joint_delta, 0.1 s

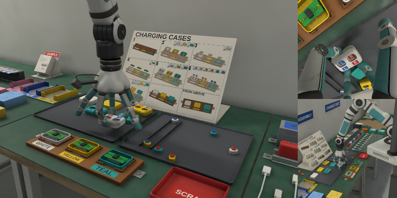R joints -28 47 111 0 22 3, 482 225 49, 0 0 -100, 90 43 0, 55, tips 0 -37 147, 102 -33 137, 20 28 147, -20 28 147, -107 -35 134. Torso joints 781. Base. Camera 136 -395 370, 58 74 -35, 79 -61 2

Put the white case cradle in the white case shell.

R492479519500502403485t500504499i500500500m498497499r502497499l500500500 B500500500
